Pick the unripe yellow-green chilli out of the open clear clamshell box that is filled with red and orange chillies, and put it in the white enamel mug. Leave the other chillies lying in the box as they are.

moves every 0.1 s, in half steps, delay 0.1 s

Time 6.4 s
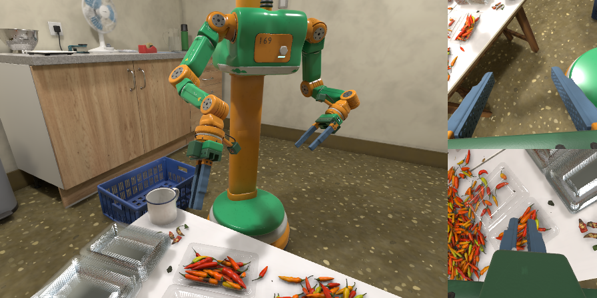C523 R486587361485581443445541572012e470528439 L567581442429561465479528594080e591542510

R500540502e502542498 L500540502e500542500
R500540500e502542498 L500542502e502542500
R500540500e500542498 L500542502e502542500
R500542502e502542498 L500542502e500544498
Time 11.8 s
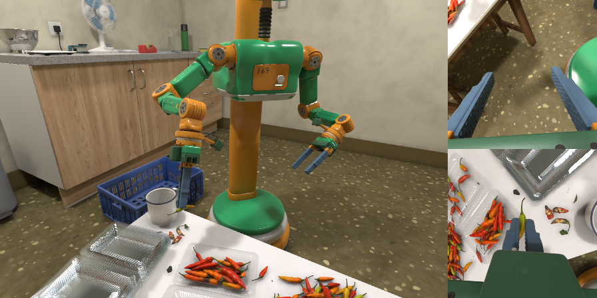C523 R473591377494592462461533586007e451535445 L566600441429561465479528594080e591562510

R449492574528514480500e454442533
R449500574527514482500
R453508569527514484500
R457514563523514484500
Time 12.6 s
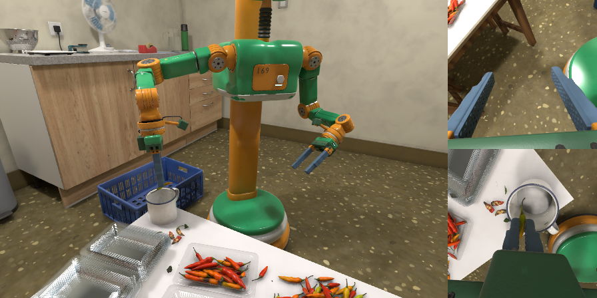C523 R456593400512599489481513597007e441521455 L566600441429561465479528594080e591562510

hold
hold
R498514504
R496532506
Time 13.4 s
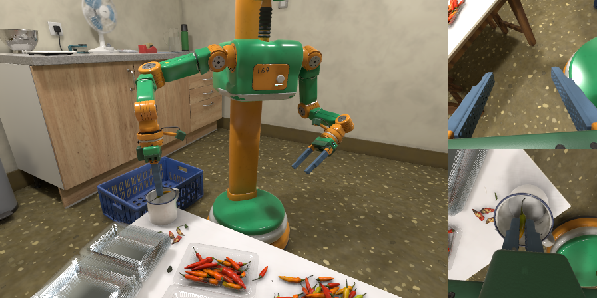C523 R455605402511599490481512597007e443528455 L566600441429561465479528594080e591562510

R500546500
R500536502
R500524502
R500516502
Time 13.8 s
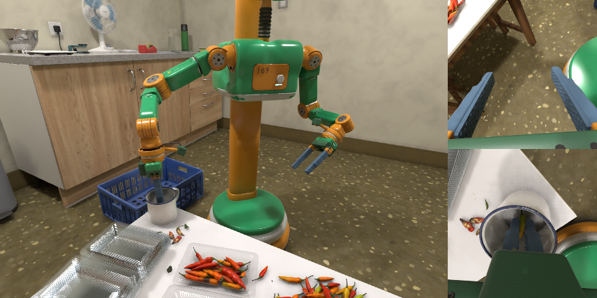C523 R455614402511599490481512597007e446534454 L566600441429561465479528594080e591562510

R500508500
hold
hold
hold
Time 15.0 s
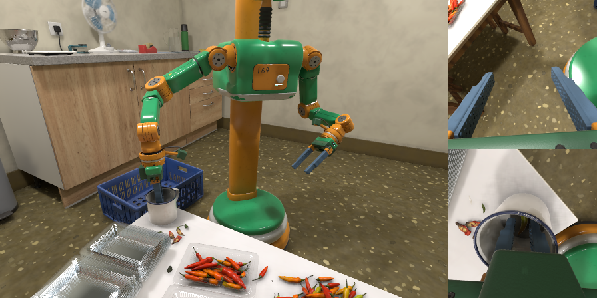C523 R455615402511599490481512597019e446535454 L566600441429561465479528594080e591562510

R502490500
R502474500
R502452500
R500428502
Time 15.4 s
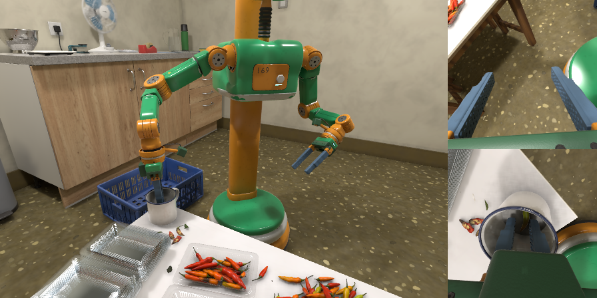C523 R455610401510599489481513597019e444531454 L566601441429561465479528594080e591562510

R502420502498502504500e476434504
R506428502491502509500e481452517
R508436503487500513540e488490531
R505432508485502519540
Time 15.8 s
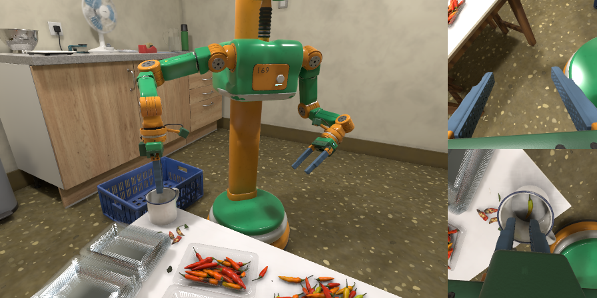C523 R456595402504599484481516597028e440522458 L566601441429561465479528594080e591562510

R503424514480506523540
R501432516480506523531
R499450514487506517500 L502500502
R499472508493504510500
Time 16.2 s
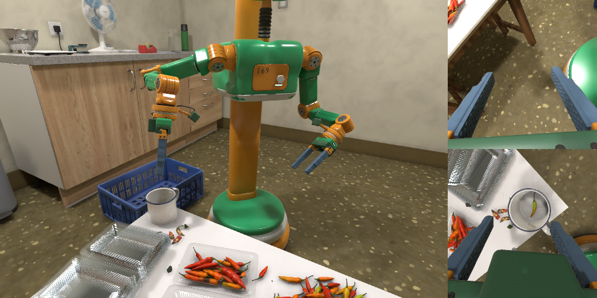C523 R456582404489595472481526595080e440526466 L567600442429561465479528594080e592562510

R500490504498502504500
hold
hold
hold
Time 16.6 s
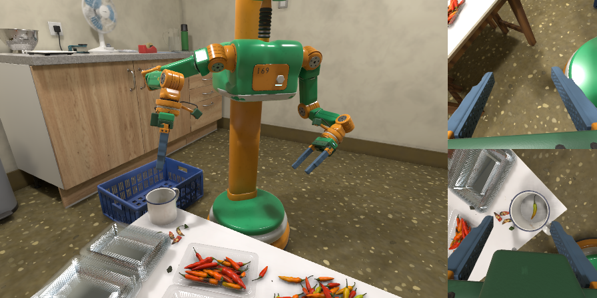C523 R456581404487595471481526595080e440526466 L567600442429561465479528594080e592562510

hold
hold
hold
hold
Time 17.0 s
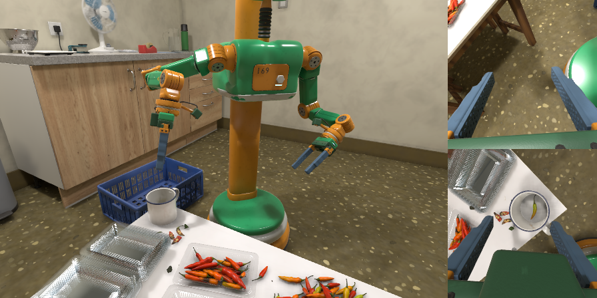C523 R456581404487595471481526595080e440526466 L567600442429561465479528594080e592562510

hold
hold
hold
hold
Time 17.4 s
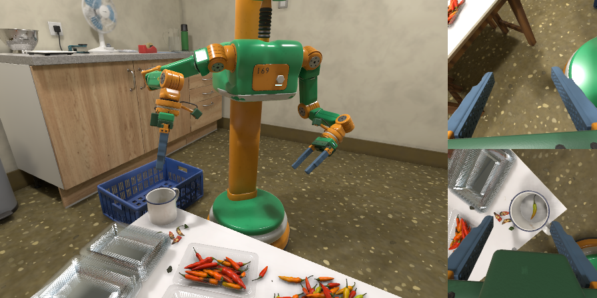C523 R456581404487595471481526595080e440526466 L567600442429561465479528594080e592562510

done
